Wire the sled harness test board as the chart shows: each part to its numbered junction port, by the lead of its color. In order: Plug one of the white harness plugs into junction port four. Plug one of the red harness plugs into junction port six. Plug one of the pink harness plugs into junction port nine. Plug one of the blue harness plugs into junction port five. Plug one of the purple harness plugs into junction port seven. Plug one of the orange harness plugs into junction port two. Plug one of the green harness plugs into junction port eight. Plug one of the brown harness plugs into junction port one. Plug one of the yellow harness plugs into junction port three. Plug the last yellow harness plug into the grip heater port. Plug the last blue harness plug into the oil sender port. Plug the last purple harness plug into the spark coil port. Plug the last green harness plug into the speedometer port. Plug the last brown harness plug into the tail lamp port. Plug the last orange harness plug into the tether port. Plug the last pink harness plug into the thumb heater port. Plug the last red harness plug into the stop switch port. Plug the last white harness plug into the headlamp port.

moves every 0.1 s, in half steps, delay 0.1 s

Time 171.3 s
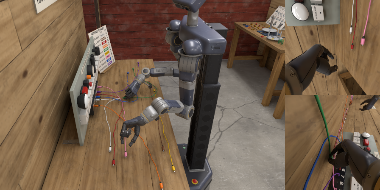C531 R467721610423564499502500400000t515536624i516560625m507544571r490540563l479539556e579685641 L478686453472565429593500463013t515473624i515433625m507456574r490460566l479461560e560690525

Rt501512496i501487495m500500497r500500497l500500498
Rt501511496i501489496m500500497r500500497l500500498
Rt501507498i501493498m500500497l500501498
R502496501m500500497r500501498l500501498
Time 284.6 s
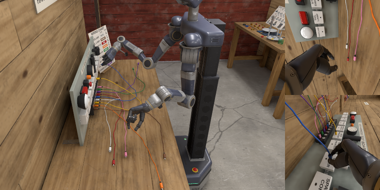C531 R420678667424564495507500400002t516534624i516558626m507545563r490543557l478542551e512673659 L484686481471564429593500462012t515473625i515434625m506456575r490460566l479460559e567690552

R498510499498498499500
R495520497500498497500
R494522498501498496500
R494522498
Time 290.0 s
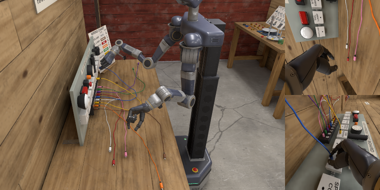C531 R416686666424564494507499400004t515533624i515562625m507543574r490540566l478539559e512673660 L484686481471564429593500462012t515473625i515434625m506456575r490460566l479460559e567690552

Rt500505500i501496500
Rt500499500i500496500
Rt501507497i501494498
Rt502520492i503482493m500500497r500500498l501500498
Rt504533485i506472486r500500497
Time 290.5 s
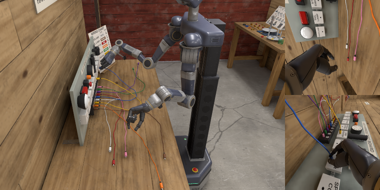C531 R416686666424564494507499400002t515534624i516559625m507544574r490540566l478539559e512673660 L484686481471564429593500462012t515473625i515434625m506456575r490460566l479460559e567690552

Rt504534484i506470484m500500497l501500497
R502496501i506469484m500500497r500500497
R499494502m500500497r500500497l501500497
R494494501m500500497
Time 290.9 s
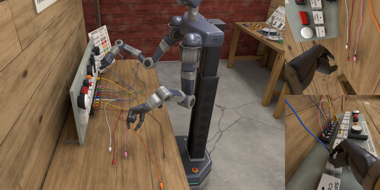C531 R416686666424565494508499400000t515537624i516559625m507544570r491540562l479539556e512673660 L484686481471564429593500462012t515473625i515434625m506456575r490460566l479460559e567690552

R490494503i506469483m500500497r500500497l500500498
R485494504m500500497l500500498
R482496505m500500497r499500497l500500498
R481494506
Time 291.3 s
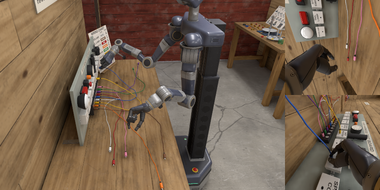C531 R415686666424565493508499400000t517537624i516559625m507544566r491540559l479539553e510672660 L485686481471564429593500462012t515473625i515434625m506456575r490460566l479460559e567690552

R477494508i506469484m500500497r499501498l500501499
R480496508
R483494507
Rm500501499r500502499l500501499
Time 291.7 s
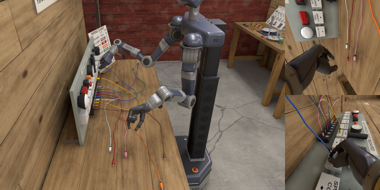C531 R414685667425566493509499400000t517538624i516559625m507544563r490540557l479540552e509671661 L485686481471564429593500462012t515473625i515434625m506456575r490460566l479460559e567690552

hold
hold
R493498503
R502500501t501524489i504476489r500501499l500501500
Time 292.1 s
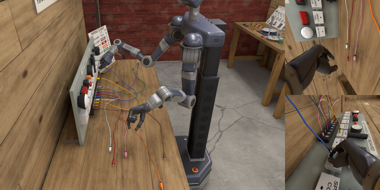C531 R414685666424565493508499400000t517538624i516559625m507545563r490542556l478541551e509671661 L485686481471564429593500462012t515473625i515434625m506456575r490460566l479460559e567690552

R502500501t500509497i501491497r500501500l500501500
R500498500t501500500i500501500r500499500l500499500
Rt501498500i500502500r500499500l500499500
Rt501497500i500503500
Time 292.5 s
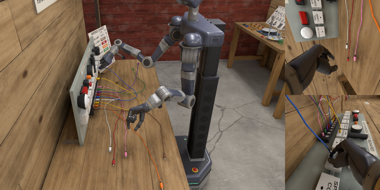C531 R414685666424565494508499400003t517536624i516561625m507545563r490541556l478541551e510672660 L484686481471564429593500462012t515473625i515434625m506456575r490460566l479460559e567690552

Ri500503500
Rt500498500
Rt499497500i499500500m500499503r500499502l501500501
R506496502t498496500m500499507r500499504l501498503
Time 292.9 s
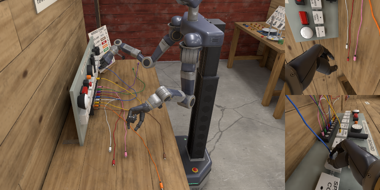C531 R414685666424564494508499400007t517533624i516564625m507545563r490541557l478541551e510672660 L484686481471564429593500462012t515473625i515434625m506456575r490460566l479460559e567690552

R512480501i499500500m500498507r500499507l501499505
R516464502t499497500i500501500m499500504
R514470500t499498500m499500502r500500504l500500502
R509484501i500501500m500500502r500500502l500500502
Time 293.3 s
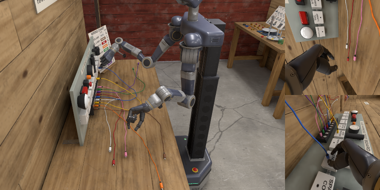C531 R416680667424564494507500400010t516529624i515565625m506544570r490540563l479540556e510672660 L485686481471564429593500462012t515473625i515434625m506456575r490460566l479460559e567690552

Rm500500502r500500502
Rm500500502r500500502l500500502
Rm500500502l500500502
Rm500500502
R507496500500502500500t500499500i500501500m500500502
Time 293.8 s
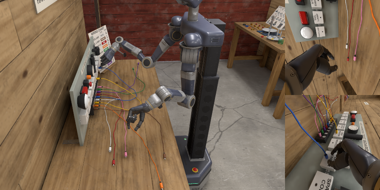C531 R417680667424564494507499400011t515528624i515565625m506543573r490540566l478539559e510672660 L484686481471564429593500462012t515473625i515434625m506456575r490460566l479460559e567690552

R534484504500512500500l501500501e521518481
R562476509500522500500
R574482527500530500500
R573492546500534500500
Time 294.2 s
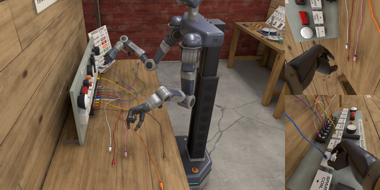C531 R427676670424564506492500400012t515528624i515567625m506543574r490540566l479539560e519678656 L485686481471564429593500462012t515473625i515434625m506456575r490460566l479460559e567690552

R565506568500534500500
R557518582500534500500
R553522588500536500500
R551522590500536500500
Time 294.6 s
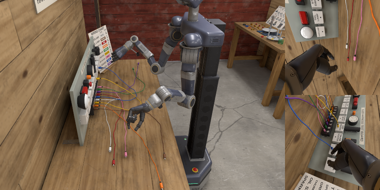C531 R441679688428564526466499406012t515527624i515567625m506543574r490540566l479539560e530684657 L484686481471564429593500462012t515473625i515434625m506456575r490460566l479460559e567690552

R553522588500534500500
R553522588500534500500
R553522588500536500500e528508498
R553522588502536501500e524506497
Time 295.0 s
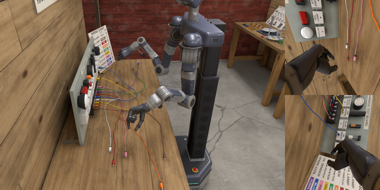C531 R452684708437564544442499419012t515527624i515567625m506543574r490540566l479539560e537687658 L485686481471564429593500462012t515473625i515434625m506456575r490460566l479460559e567690552

R551524587503536500500
R551524590501536498500
R551522590500536500500
R550522589500536500500
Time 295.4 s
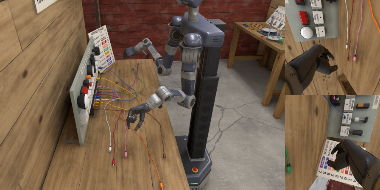C531 R464689728452564559422500437012t515527624i515567625m506543574r490540566l479539560e541688658 L485686481471564429593500462012t515473625i515434625m506456575r490460566l479460559e567690552

R551522590500534500500
R551520590502534501500
R550522589502536501500
R550522589500536500500
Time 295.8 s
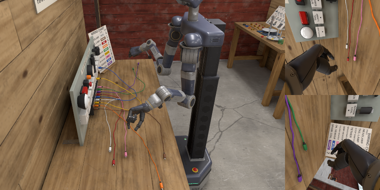C531 R476695749469564570408499460012t515527624i515567625m506543574r490540566l479539560e540687660 L484686481471564429593500462012t515473625i515434625m506456575r490460566l479460559e567690552

R548524585500536500500e471490514
R544528580501536498500
R532538559501534498500
R521550537502534501500
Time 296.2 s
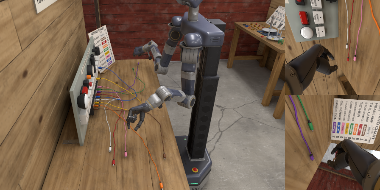C531 R486702766489565576401500486012t515527624i515567625m506543574r490540566l479539560e535686663 L484686481471564429593500462012t515473625i515434625m506456575r490460566l479460559e567690552

R508554516502532501500
R500548503500526500500
R498530499500514500500
R498512499
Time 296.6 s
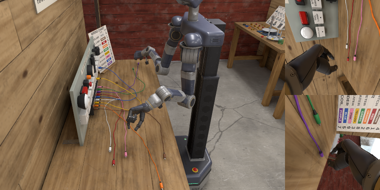C531 R487712769503564576400500505012t515527624i515567625m506543574r490540566l479539560e537687660 L484686481471564429593500462012t515473625i515434625m506456575r490460566l479460559e567690552

R501504498500502500500
R501500498
hold
hold
hold
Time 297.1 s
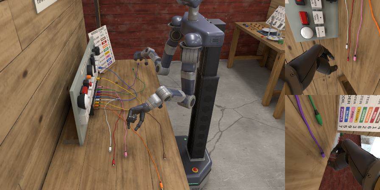C531 R487712768504564576400500506012t515527624i515567625m506543574r490540566l479539560e537687659 L484686481471564429593500462012t515473625i515434625m506456575r490460566l479460559e567690552

hold
R501498498
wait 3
R501514498
R501528498
R501530498
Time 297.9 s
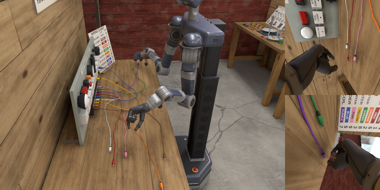C531 R487715768504564576400500506012t515527624i515567625m506543574r490540566l479539560e538687659 L484686481471564429593500462012t515473625i515434625m506456575r490460566l479460559e567690552

R503528500500498500500
R503522500
R503514500
R502506501
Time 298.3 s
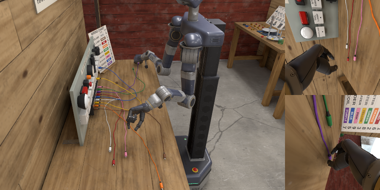C531 R487720768503564576400500505012t515527624i515567625m506543574r490540566l479539560e540687659 L484686481471564429593500462012t515473625i515434625m506456575r490460566l479460559e567690552

hold
R501500498
R501500498t500503500i500496500
Rt500504500
Ri500495500
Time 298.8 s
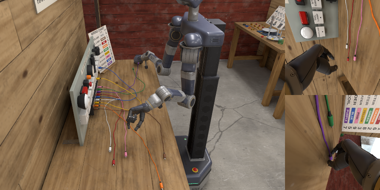C531 R487721768503564576400500505011t515528624i515565625m506543574r490540566l479539560e540687659 L485686481471564429593500462012t515473625i515434625m506456575r490460566l479460559e567690552

Rt500503500i500495500
Rt500503500i500495500
Rt500503500i501494500
Rt500503501i501494500
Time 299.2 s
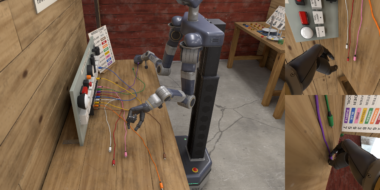C531 R487721768503564576400500505004t515532624i515560626m506543574r490540566l479539560e540687659 L484686481471564429593500462012t515473625i515434625m506456575r490460566l479460559e567690552

Rt500499500i500496499
Rt501505498i501492497r500500499l500500499
Rt501512496i502488495m500500497r500500497l500500497
Rt501510497i501492497
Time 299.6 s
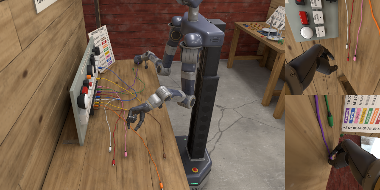C531 R487721768503564576400500505003t515532624i516557625m506543574r490540565l479539559e540687659 L484686481471564429593500462012t515473625i515434625m506456575r490460566l479460559e567690552

Rt501508498i501494498m500500497r500500497
Rt501507498m500500497r500500497l501500498
Rm500500497l501501498
Rm500500497r500500497l500501498
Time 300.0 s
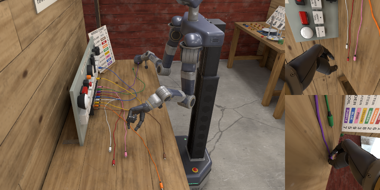C531 R487721768503564576400500505003t515533624i516557625m507543569r491540561l479540555e540687659 L485686481471564429593500462012t515473625i515434625m506456575r490460566l479460559e567690552

Rm500500497r500500497l500500498
hold
R502496501m500500497r499501498l500501498
R502482501500498500500
R502464501502492501500e489498502
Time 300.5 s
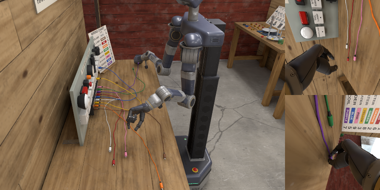C531 R487719768503565576400500504003t515533624i516557625m507544565r490541558l478541553e540687659 L484686481471564429593500462012t515473625i515434625m506456575r490460566l479460559e567690552

R503438500502482501500m500501499r500502499
R506416499500474500500
R507404500500468500500t501508498i501493498m500501499l500500499
R503400500500466500500t501510497i502492497r500501499
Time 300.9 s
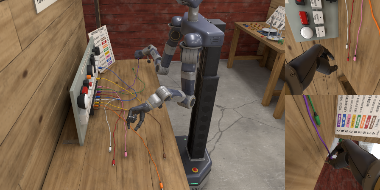C531 R487703768489564576401500486003t515533624i516557625m507545564r490542557l478541552e535686664 L485686481471564429593500462012t515473625i515434625m506456575r490460566l479460559e567690552

R494408488500464500500t501511497i502490497m500500499
R484420474500464500500t501512496i502488496
R470438456500464500500t501514496i501486495m500500499e468482524
R455452439498464499500t501515495i502485494
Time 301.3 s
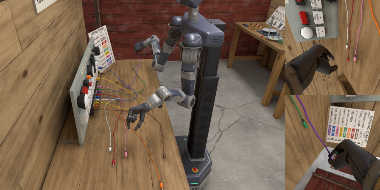C531 R482685762469564571408500460002t515534624i516557625m507545563r490543556l478541552e527682672 L484686481471564429593500462012t515473625i515434625m506456575r490460566l479460559e567690552

R446462428498462499500l500501499
R445466425499462502500t502515495
R444468424499464502500
R444468424500464500500
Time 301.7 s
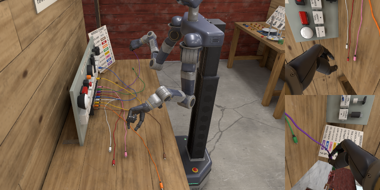C531 R469678745451564559423500436002t515534624i516557625m507545563r490543556l478542551e525681671 L484686481471564429593500462012t515473625i515434625m506456575r490460566l479460559e567690552

R443470425500464500500t502513496i502488496
R443474425499464502500t501508498i501493498r500501499
R444484424499464502500t501506498i501494498e477486494
R442494422500462500500r499500500l501499501
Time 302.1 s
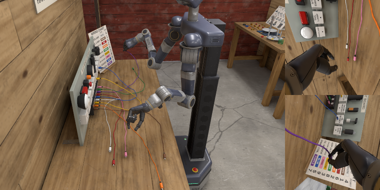C531 R455673728436564543444500417003t515534624i516558626m507545563r490543556l478542551e520678671 L484686481471564429593500462012t515473625i515434625m506456575r490460566l479460559e567690552

R439500423500462500500m500500501r500499501
R439504423498464499500
R440504421498464499500
R441504424499464502500
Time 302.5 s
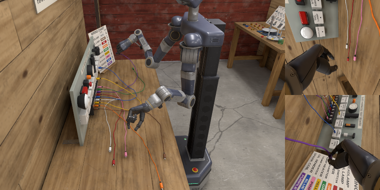C531 R441673710427565523469500405003t515533624i516558625m507545564r490542557l478541552e516676669 L484686481471564429593500462012t515473625i515434625m506456575r490460566l479460559e567690552

R440504429499464502500
R440506433500464500500t501508498i501493498
R440510446500466500500
R444514461499470502500t501509497i501491497m500500499
